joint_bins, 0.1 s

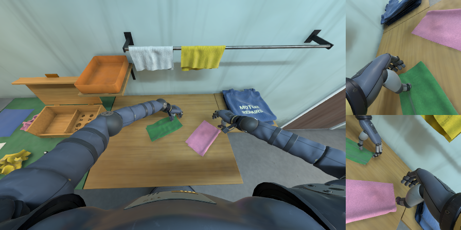R joints 17 67 -49 110 25 -30 44, 494 -298 942, 18 6 -98, 94 28 19, 45, tips 15 17 124, 21 77 126, 4 77 125, -12 77 122, -27 79 110. L joints 60 3 -96 41 96 -31 -34, 598 -48 843, -1 3 -100, -46 89 3, 53, tips 15 -13 124, 21 -81 125, 4 -81 125, -13 -82 122, -27 -84 109. Torso joints 853. Base. Head -3 54. Camera 123 -4 1554, 58 -3 -81, -5 -100 0

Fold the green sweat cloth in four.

128 128 128 128 128 128 128 122 128 128 128 128 128 128 128 128 128 128 128 128 128 128 128 125 125 131 122 130 128 121 142 128 128 128 128 128 128 128 128 128 128 128 128 128 128 128 128 128 128 128 128 128
